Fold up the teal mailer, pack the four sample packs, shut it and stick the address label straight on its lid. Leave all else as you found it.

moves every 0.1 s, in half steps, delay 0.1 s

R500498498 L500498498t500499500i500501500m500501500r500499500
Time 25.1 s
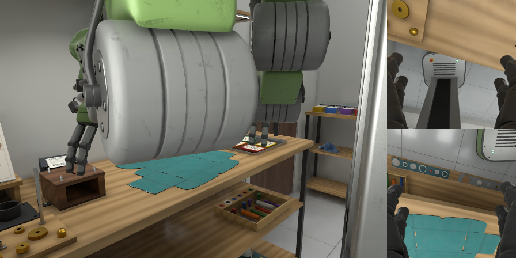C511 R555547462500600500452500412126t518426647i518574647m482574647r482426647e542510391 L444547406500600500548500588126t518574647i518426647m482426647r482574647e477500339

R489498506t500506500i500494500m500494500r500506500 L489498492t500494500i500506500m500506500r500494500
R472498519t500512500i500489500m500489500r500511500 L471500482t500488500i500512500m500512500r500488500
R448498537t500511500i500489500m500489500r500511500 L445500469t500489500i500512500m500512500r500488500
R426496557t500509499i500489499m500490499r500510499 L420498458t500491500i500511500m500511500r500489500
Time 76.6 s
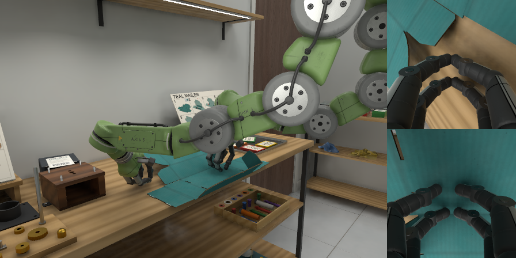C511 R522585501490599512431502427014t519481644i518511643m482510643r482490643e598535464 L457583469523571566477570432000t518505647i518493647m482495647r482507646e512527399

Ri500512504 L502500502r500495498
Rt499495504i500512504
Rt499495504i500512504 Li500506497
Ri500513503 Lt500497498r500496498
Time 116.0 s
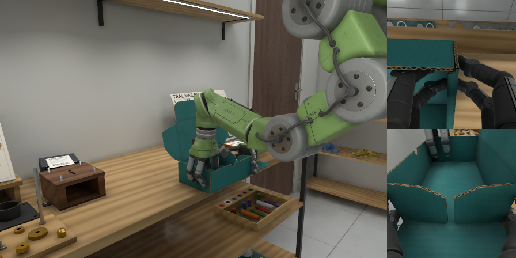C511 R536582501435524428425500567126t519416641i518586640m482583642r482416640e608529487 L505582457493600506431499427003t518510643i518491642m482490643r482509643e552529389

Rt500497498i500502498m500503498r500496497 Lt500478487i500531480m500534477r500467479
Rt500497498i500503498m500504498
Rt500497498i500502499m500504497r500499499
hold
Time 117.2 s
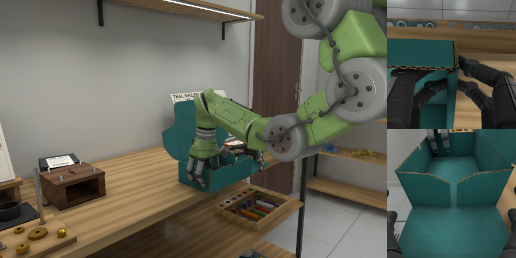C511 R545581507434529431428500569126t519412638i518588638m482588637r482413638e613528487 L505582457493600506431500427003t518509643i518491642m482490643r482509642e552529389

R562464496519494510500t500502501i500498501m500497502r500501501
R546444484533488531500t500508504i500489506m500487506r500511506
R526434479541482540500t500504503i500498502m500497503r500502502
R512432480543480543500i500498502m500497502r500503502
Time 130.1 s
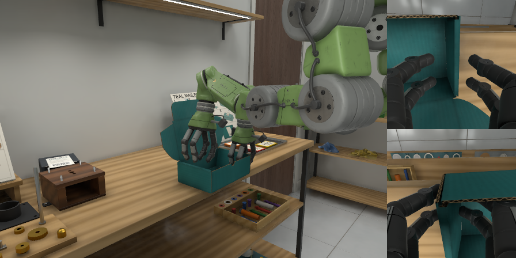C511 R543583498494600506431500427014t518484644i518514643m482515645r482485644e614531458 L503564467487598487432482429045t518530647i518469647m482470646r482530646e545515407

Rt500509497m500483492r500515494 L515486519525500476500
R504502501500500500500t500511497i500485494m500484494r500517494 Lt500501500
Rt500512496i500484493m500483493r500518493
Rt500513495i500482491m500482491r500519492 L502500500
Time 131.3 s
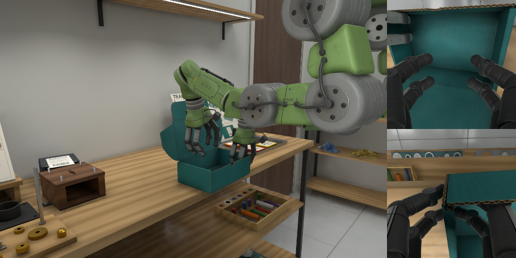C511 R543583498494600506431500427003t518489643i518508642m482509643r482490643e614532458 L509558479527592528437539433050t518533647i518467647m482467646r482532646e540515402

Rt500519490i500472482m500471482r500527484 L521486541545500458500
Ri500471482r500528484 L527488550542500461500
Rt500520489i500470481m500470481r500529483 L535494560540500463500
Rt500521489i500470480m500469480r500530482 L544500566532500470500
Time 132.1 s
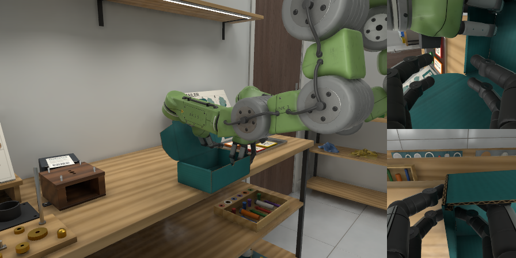C511 R543583498494600506431500427003t518489643i518507642m482509643r482490643e614532458 L525555504560550562465586464050t518533647i518467647m482467646r482532646e537523407

L544520547505498497500
L534522533
L524526521
L512526510
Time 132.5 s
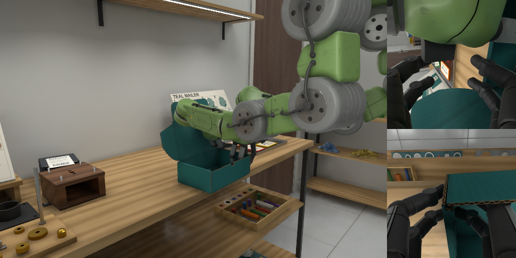C511 R543583498494600506431500427003t518489643i518507642m482509643r482490643e614532458 L533559514561547564468588466050t518533647i518467647m482467646r482532646e538525410

L506526501
L502524498r500504501
L502524498r500509502
Lr500512502
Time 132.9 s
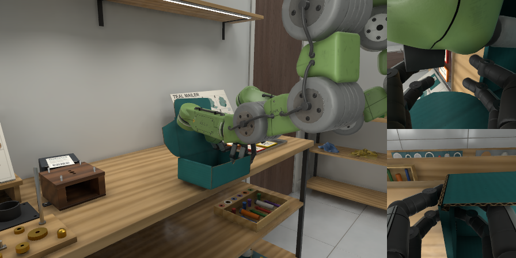C511 R543583498494600506431500427003t518489643i518507642m482508643r482490643e614532458 L534562515560547565468588466046t518529646i518467647m482467646r482522645e539526410

Lt500506501r500516503
Lt500507501r500519503
Lt500508501r500521503
Rt500522488i500469478m500469479r500532480 Lt500509501r500522502
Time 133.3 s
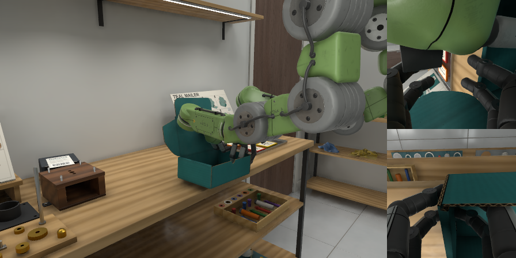C511 R543583498494600506431500428003t518489643i518507642m482508643r482490643e614532458 L534562515560547565467588466046t519529646i518467647m482467646r482523645e539526410

Rt500516492i500475485m500476486r500525487 Lt500509501r500524502
Rt500510496i500483491m500484492r500516493 Lt500509501r500526502
Rt500505498i500489495m500490496r500510496 Lt500509501r500527501
R502504500t500503499i500493497m500494498r500507498 L502522498t500509501r500528501
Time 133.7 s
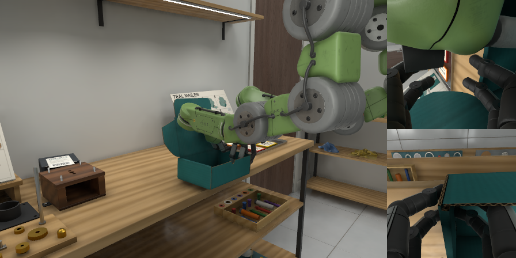C511 R543583498493600506431500428004t518488644i518508642m482509644r482489644e614532458 L534562515560547565467588466049t519532646i518467647m482467646r482526646e539525410

Rt500502500i500495498m500496499r500504499 Lr500528501
Rt500501500i500496499m500498499r500503500 Lt500508501r500529500
Rt500501500i500497499m500499499r500501500 Lr500529500
Rt501500500i500498499m500500499 Lr500530500
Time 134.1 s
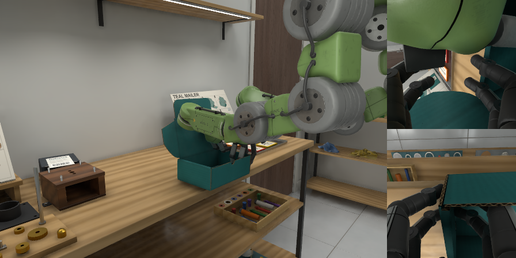C511 R543583498494600506431500428006t518486645i518509643m482510644r482487645e614532458 L534562515560547565467588466050t519533646i518467647m482467646r482528646e539525410

Rr500501500 Lr500530499
Ri500499499 Lr500531499
Rt500503500i500496499m500497500r500503500 Lt499507501r500531499
Ri500495499r500504499 Lt499505501i500501500m500501500r500521500
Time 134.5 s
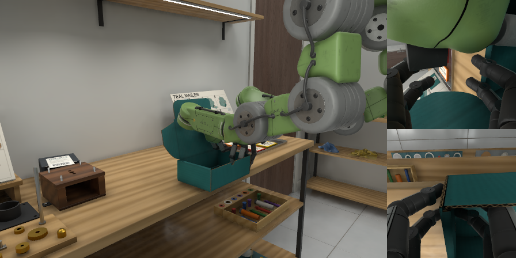C511 R543583498494600506431500428007t519486645i518509643m482510644r482487645e614532458 L534562515560547565467588466051t519534647i518467647m482467646r482530647e539525410

Rt500513495i500483493m500484494r500518493 L499516494t500497500i500505500m500505500r500502501
Rt500523487i500470481m500470482r500532481 L492500486t500494500i500506500m500506500r500497500
Rt500528483i500463473m500463474r500538474 L479476474498502498500t500489500r500496500
L463448458500502500500t500495500i500505500m500505500r500495500
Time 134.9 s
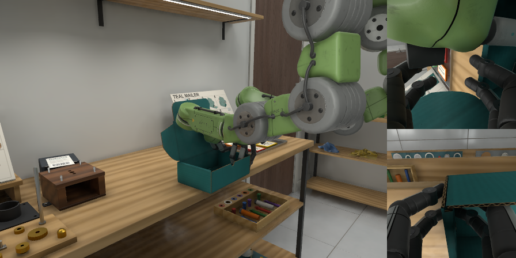C511 R543584498494600506431500427003t519488644i518507643m482509644r482490644e614532458 L531560512560548564467588465040t518528647i518472647m482472646r482528647e538525409

R505500507r500536475 L450448440497502504500t500495500i500505500m500505500
R509498518m500464475 L443468426492502509500t500491498i500513497m500513497r500487497
R511498537 L437486423488500510500t500499500i500501500m500501500r500499500
R514500556 L435492422488500510500t500501500i500500501m500499500
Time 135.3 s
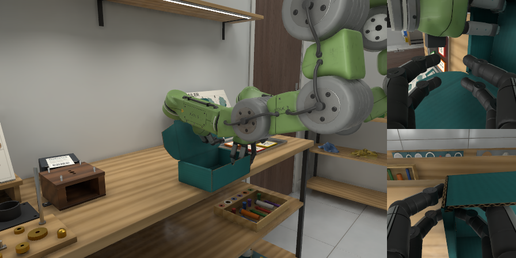C511 R545583502494600506431500427003t519489644i518507643m482509644r482490644e614532459 L519553498558553562463585461023t518520646i518481645m482481645r482519645e536522403

R516500566500502500500 L435494424488502510500t500503501
R518498567 L433494422486502511500m500499501
R518498567502502500500 L433494422486502511500
R520498567 L436494421488502512500
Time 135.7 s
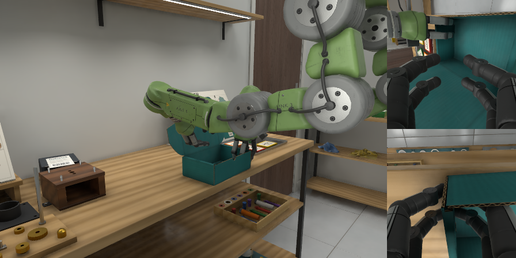C511 R548584518494600506430500428003t519489644i518507643m482509644r482490644e611531464 L503552480553564556456577454030t518523647i518477647m482477647r482523647e533518400

R520498567502502500500 L436492421488502512500
R518498565 L436492421486500511500
R518498565502502500500 L435492422486500511500
R518500565 L435494424488500512500
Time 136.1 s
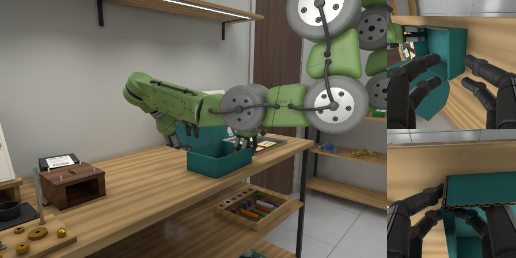C511 R552584531494600506430500429003t519489644i518507643m482509644r482490644e608530471 L491550466548571551451570448029t518523647i518477647m482477647r482523647e528513396

R514498554 L447496435488502510500
R511498537500502500500t499524486i500467477m500467479r500533479 L462496452491502506500
R508498520t500512494i500483491m500484492r500517492 L479496474
Rt501500500i500499500m500499500r500500501
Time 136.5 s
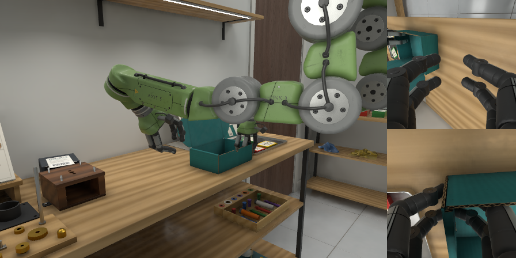C511 R554584540494600506429500429003t518488644i518507643m482509644r482490644e606529477 L482550456545576547447565445029t518523647i518477647m482477647r482523647e524510395

Rt500499500i500501500m500501500r500499500 L501498496
Rt500499500i500501500m500501500r500499500 L502498498500500502500
Rt500499499i500501499m500501499r500499499
R500500500t500497500i500503500m500503500r500497500
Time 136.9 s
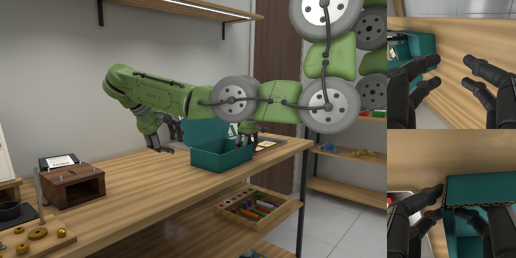C511 R554583540494600506429500429008t519486645i518510643m482511644r482487645e606529476 L482550455545576547447564445029t518523647i518477647m482477647r482523647e524510395

Rt500492501i500511502m500510501r500491501 L502500498
Rt500492501i500513503m500511502r500491501e500510500
Rt500495501r500493501
Ri500505501 L502498498
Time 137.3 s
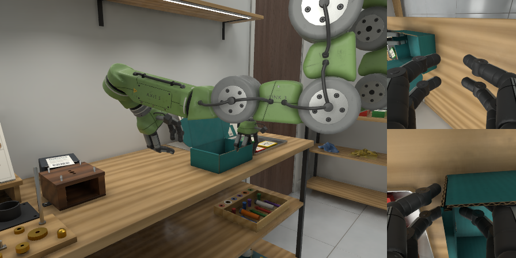C511 R554583540494600506429500429027t519478646i518521646m482521646r482479646e606530477 L482550455545577547447564445029t518523647i518477647m482477647r482523647e524510395

Ri500502501
Rt500498501i500503501m500503501r500497501
R502486498t500492501i500508501m500508501r500492501
R502466498t500487500i500513500m500513500r500486500
R500438498t500483500i500517500m500517500r500483500
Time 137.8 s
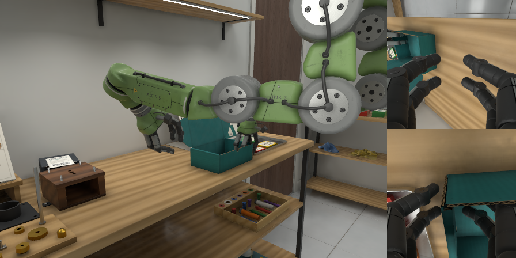C511 R554582540494600506429500429038t519473647i518527647m482527647r482474647e606529477 L482550455545577546447564445029t518523647i518477647m482477647r482523647e524510395

R500412498t500482500i500518500m500518500r500482500
R501414476496500497500t500484500i500517500m500517500r500483500
R500434447493500493500
R498462436491500492500
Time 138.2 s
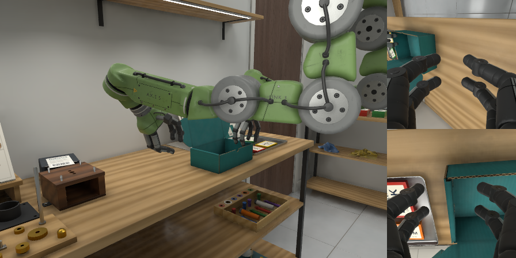C511 R554566536495600505429500430080t519452647i518547647m482547647r482453647e606521475 L482550455545577546447564445029t518523647i518477647m482477647r482523647e524510395

R498486445491500492500
R500498465493500495500
R501500486
hold
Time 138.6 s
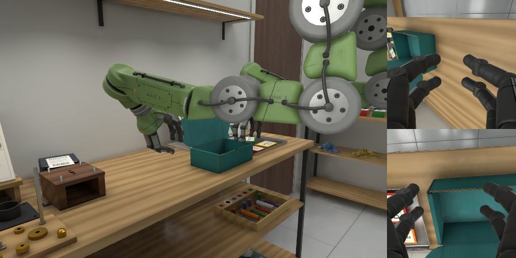C511 R553562527500600501429500430086t519449647i518551647m482551647r482449647e606519473 L482550455545576547447564445029t518523647i518477647m482477647r482523647e524510395

hold
hold
hold
hold
L502498498
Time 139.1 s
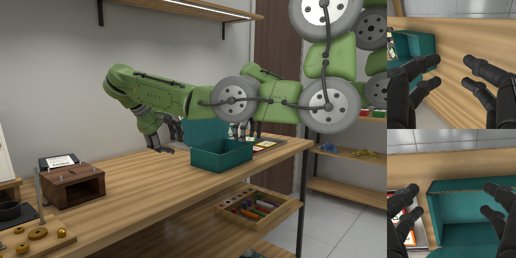C511 R553562527500600500429500430086t519449647i518551647m482551647r482449647e606519473 L482550455544577547447564445029t518523647i518477647m482477647r482523647e524510395

hold
L502498498
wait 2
B501498500
B503490500
B507477501
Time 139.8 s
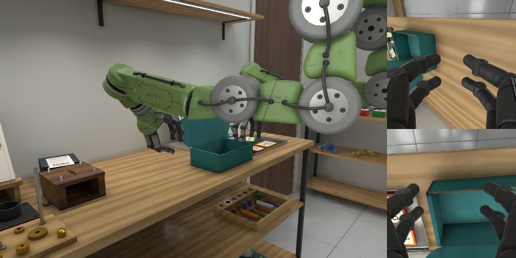C511 R554562528500600501429501430086t519449647i518551647m482551647r482449647e607519474 L482550457545576547447565445029t518523647i518477647m482477647r482523647e525510396

B512463502
B516452503
B517445503
B518443502
